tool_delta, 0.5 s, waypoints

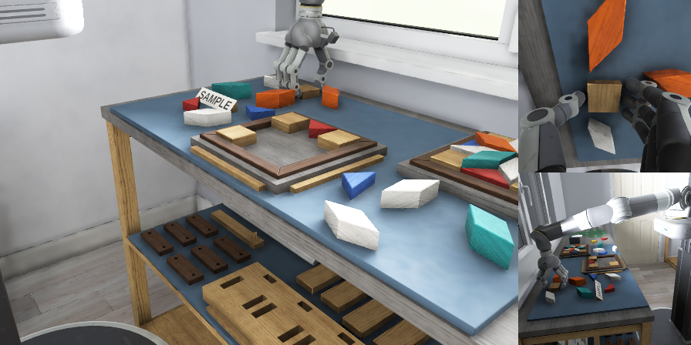R 122 333 1281, -4 100 -2, -83 -5 -55, 68, tips 0 -47 175, 30 44 178, 0 45 178, -30 45 178. Base. Camera 375, 0 42 91, 100 0 0

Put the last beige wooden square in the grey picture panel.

R500500500499500499484t500508500i500491500m500491500r500491500 B500500500
